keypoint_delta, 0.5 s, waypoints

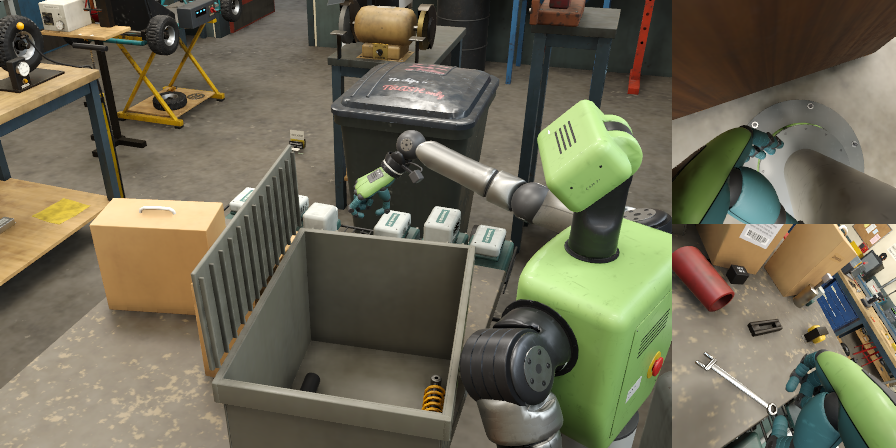R 63 891 1569, -3 99 13, -97 0 -24, 17, tips 17 25 106, 17 70 107, 6 44 74, -10 40 66, -21 40 60. L 296 1459 850, 73 66 16, 67 -68 -29, 96, tips 15 11 123, 21 -106 124, 4 -106 125, -13 -107 122, -28 -105 102. Camera 1911, -1 50 87, 100 3 0

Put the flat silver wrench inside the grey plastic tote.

R486530498505501501496501498t500500500i500500500m500500500r500500500l500500500 L500500500t500501500
